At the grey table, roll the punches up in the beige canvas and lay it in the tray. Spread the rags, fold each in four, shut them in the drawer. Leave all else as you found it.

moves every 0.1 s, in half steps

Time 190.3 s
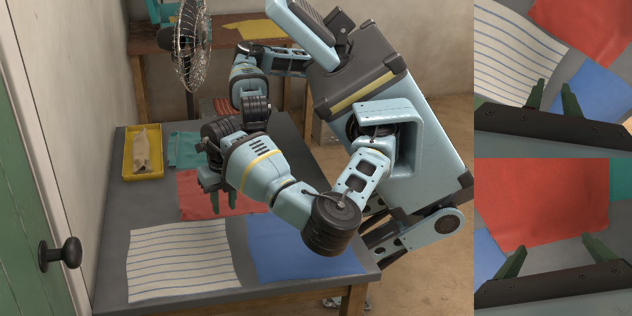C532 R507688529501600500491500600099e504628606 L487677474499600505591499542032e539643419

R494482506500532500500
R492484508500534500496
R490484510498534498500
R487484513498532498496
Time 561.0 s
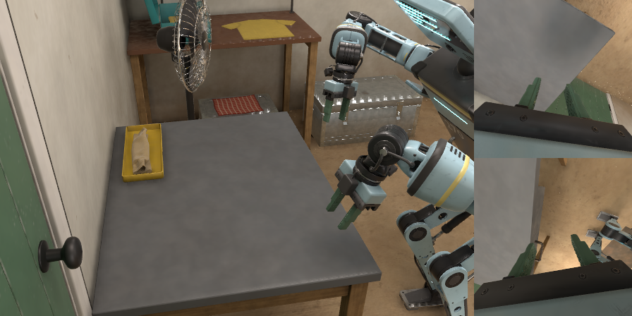C532 R574675588485597483580523555066e605623671 L551669455461592507533521408045e638643419

hold
hold
hold
hold
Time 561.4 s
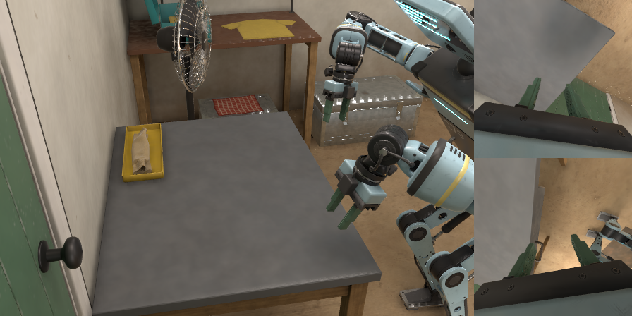C532 R574675588484597483580523555066e605623671 L551669455461592507533521408045e638643419

hold
hold
hold
hold
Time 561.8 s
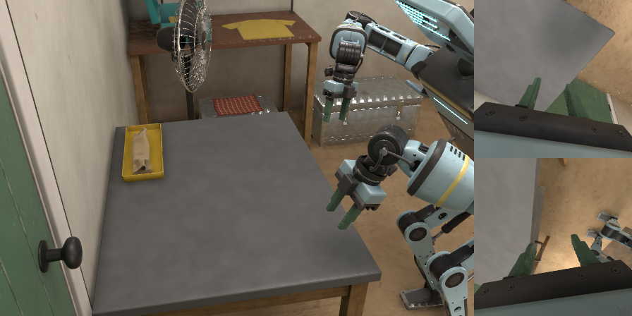C532 R574675588484597483580523555066e605623671 L551669455461592507533521408045e638643419

done
